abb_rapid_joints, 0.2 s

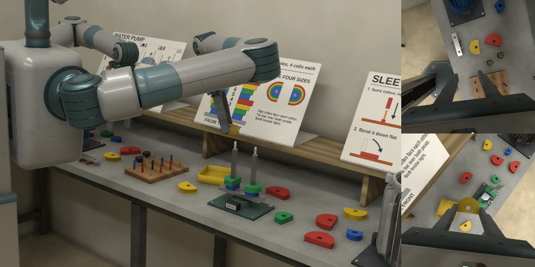R joints 105 26 -95 107 -91 97 -54, 605 -124 228, 21 -20 -96, -72 -69 -1, 67. L joints 102 46 -98 137 97 -93 7, 415 226 163, -2 14 -99, 99 11 -1, 60. Torso joints 674. Base. Camera -483 -1405 707, 58 76 -29, 80 -60 5
T_ROB_R: MoveAbsJ [104.6,26.0,-95.5,106.9,-91.2,96.7,-54.1], vmax, fine, tool0;
T_ROB_R: g_MoveTo 67.2;
T_ROB_L: MoveAbsJ [101.9,45.7,-98.2,137.1,97.2,-92.5,6.8], vmax, fine, tool0;
T_ROB_L: g_MoveTo 60.5;
Set_torso [674.1];
Set_base [0.0,0.0,0.0];

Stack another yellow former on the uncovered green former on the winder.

T_ROB_R: MoveAbsJ [106.7,33.8,-96.1,108.0,-88.3,101.0,-45.8], vmax, fine, tool0;
T_ROB_R: g_MoveTo 57.2;
T_ROB_L: MoveAbsJ [97.7,51.2,-104.4,134.8,87.2,-94.0,-0.4], vmax, fine, tool0;
Set_base [0.0,0.1,0.0];
